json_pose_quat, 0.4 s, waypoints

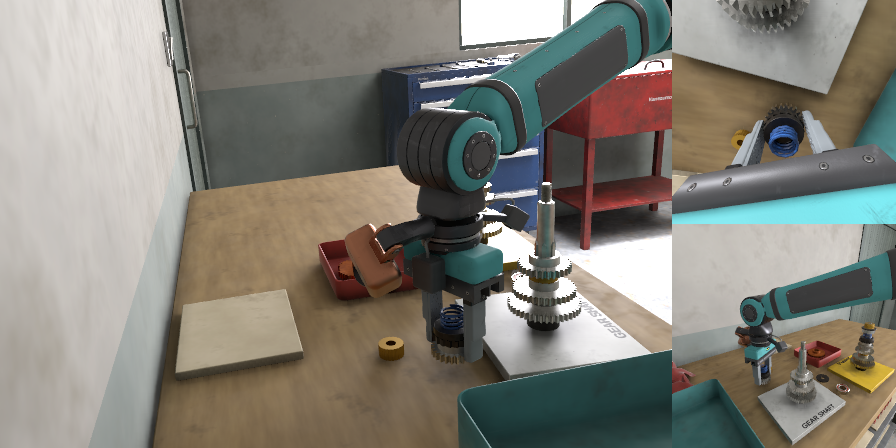R 569 540 42, 0 0 -100, -72 69 0, 51. Camera 554 1173 402, 21 -93 -32, -98 -19 -8
{"arm": {"position": [0.569, 0.540, 0.042], "rotation": [0.001, 0.391, -0.921, 0.000], "gripper": 0.051}}

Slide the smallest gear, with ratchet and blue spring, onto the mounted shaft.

{"arm": {"position": [0.542, 0.519, 0.202], "rotation": [0.001, 0.397, -0.918, 0.000], "gripper": 0.041}}
